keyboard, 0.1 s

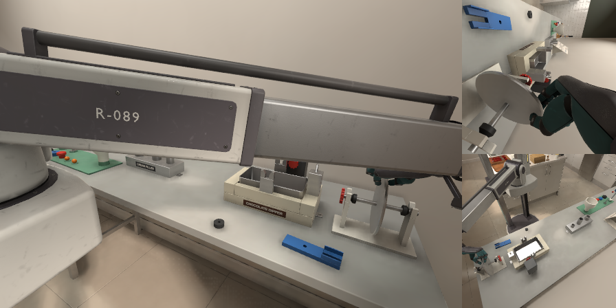R 418 239 534, 37 64 68, -88 0 48, 14, tips 16 33 121, 23 61 122, 6 63 122, -8 31 78, -18 32 70. Base. Camera 416, 1 31 95, 100 -3 0

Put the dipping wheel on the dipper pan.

> f1 x6 thumb 1 7 -3 index 0 -3 0 middle 0 -4 -2 ring 0 -1 -1 little 1 0 -1
